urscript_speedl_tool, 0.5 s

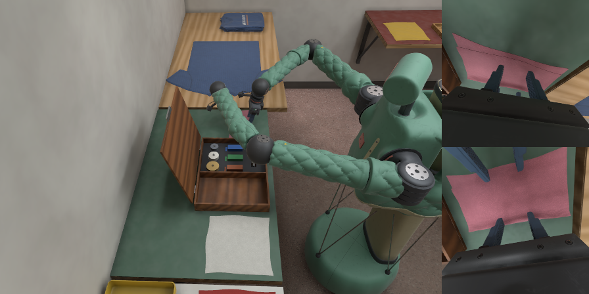R 123 1147 1370, -22 98 0, 1 0 100, 50. L 28 1147 1368, 34 94 1, -4 0 100, 48. Base. Camera 1189, -2 70 71, 100 3 0

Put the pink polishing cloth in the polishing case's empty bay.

speedl(in_tool([0.001, 0.001, 0.050, -0.01, 0.00, 0.06]), a=5) # right
rq_move(157) # right
speedl(in_tool([0.028, 0.000, 0.042, -0.03, 0.01, -0.07]), a=5) # left
rq_move(159) # left
set_base([0.000, 0.000, 0.000])
